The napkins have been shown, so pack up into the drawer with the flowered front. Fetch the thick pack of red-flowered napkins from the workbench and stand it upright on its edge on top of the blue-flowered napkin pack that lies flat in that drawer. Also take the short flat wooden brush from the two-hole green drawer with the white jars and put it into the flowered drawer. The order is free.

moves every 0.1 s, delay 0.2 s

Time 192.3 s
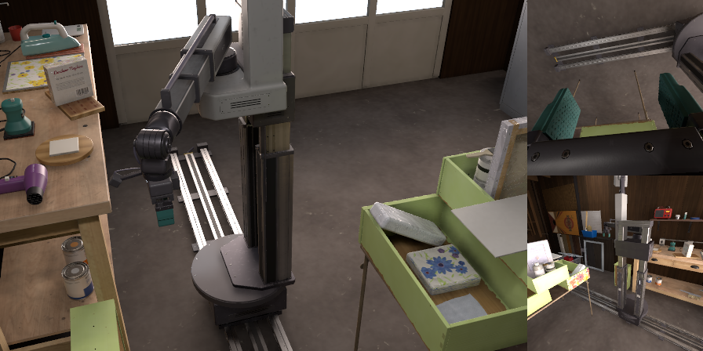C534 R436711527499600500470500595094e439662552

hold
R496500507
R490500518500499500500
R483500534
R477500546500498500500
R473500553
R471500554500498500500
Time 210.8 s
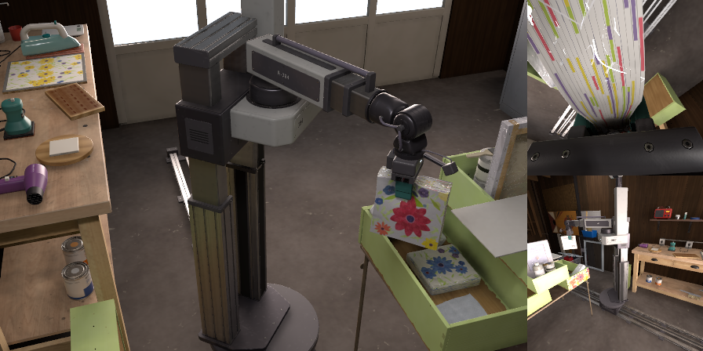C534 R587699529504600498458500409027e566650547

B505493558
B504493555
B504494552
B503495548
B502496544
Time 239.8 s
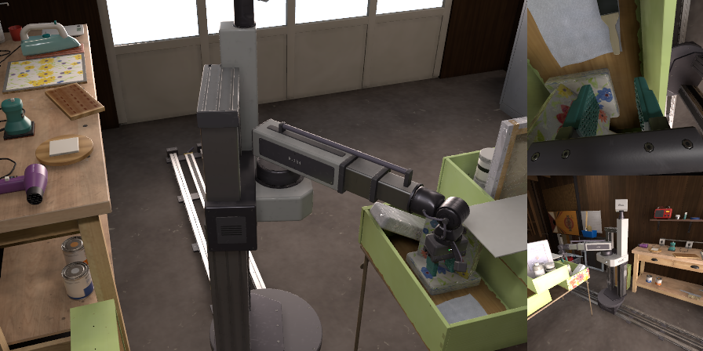C534 R617765531500600500403500474044e597717546

hold
hold
hold
hold
hold
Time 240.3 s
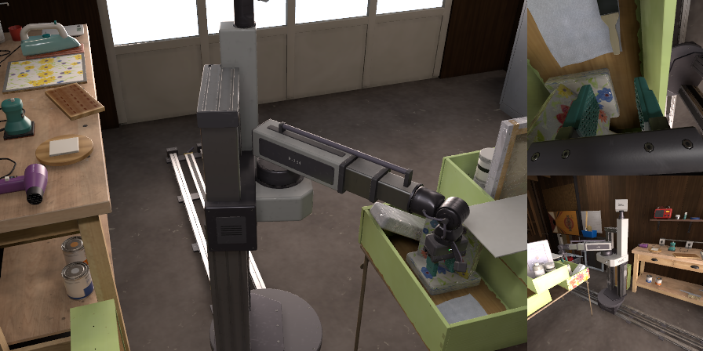C534 R617765531500600500403500474044e597717546

hold
hold
hold
hold
hold
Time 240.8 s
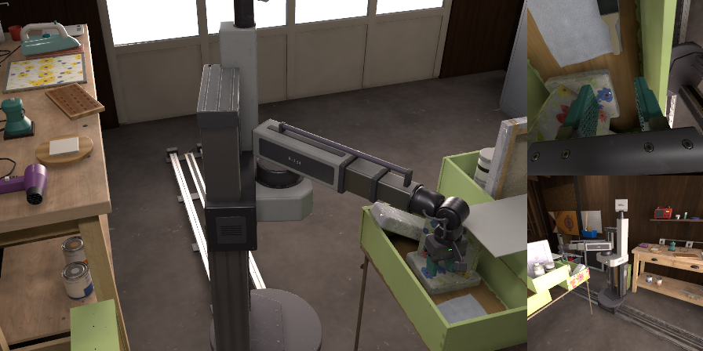C534 R617765531500600500403500474044e597717546

done
